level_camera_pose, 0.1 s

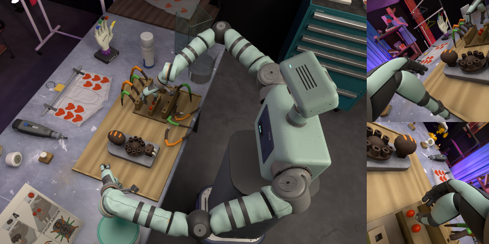R -108 1080 824, 0 100 0, -99 0 -15, 24, tips 13 21 104, 20 58 105, 6 57 105. L -220 1047 428, 7 92 39, 60 28 -75, 81, tips 13 10 103, 18 -89 104, 3 -90 105. Base. Camera 2173, 4 83 55, 100 -5 0
R473770456500600500401500485024t500500500i500500500m500500500 L445762357507592539560528425081t500500500i500500500m500500500 B500500500

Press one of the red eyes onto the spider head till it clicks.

R473771456500600500401500485024
